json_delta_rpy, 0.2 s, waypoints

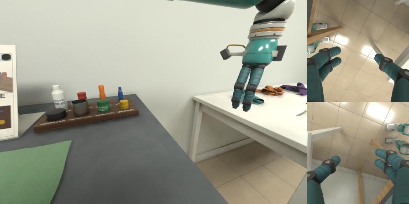R 561 -114 964, -1 0 -100, -100 0 1, 67, tips 0 -43 145, 12 41 147, -12 41 147. L 567 113 969, 1 1 -100, 100 0 1, 64, tips 0 41 146, 12 -40 146, -12 -40 147. Base. Head 46 21. Camera 173 67 1079, 65 67 -35, 72 -70 0

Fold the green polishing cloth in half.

{"right": {"position": {"x": -0.1, "y": -0.3, "z": 0.0}, "rotation": {"roll": 0.1, "pitch": -0.1, "yaw": -0.1}, "grip": 0.50, "thumb": {"thumb_x": 0.0, "thumb_y": 1.0, "thumb_z": 0.0}, "index": {"index_x": 0.0, "index_y": 1.0, "index_z": 0.0}, "middle": {"middle_x": 0.0, "middle_y": 1.0, "middle_z": 0.0}}, "left": {"position": {"x": 0.2, "y": 0.2, "z": -0.1}, "rotation": {"roll": -0.3, "pitch": -0.3, "yaw": -0.1}, "grip": 0.52, "thumb": {"thumb_x": 0.0, "thumb_y": -0.4, "thumb_z": 0.0}, "index": {"index_x": 0.0, "index_y": -0.4, "index_z": 0.0}, "middle": {"middle_x": 0.0, "middle_y": 0.2, "middle_z": 0.0}}}
